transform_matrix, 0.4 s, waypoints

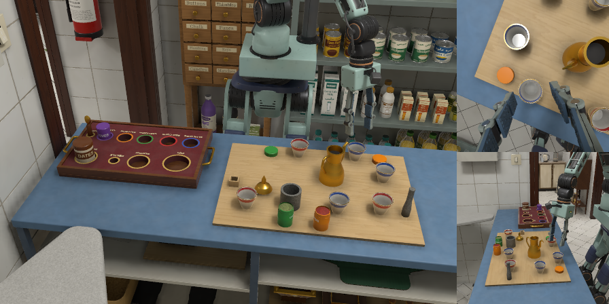R 425 290 137, 15 11 -98, 61 -79 1, 60. Base. Camera 1681 76 904, -81 -11 -58, -14 99 0
matrix: 0.778 0.609 0.155 0.425 0.600 -0.793 0.106 0.290 0.187 0.010 -0.982 0.137; gripper: 0.060
base: 0.000 0.000 0.000

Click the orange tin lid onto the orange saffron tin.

matrix: 0.681 0.717 0.151 0.425 0.703 -0.697 0.143 0.366 0.208 0.009 -0.978 0.082
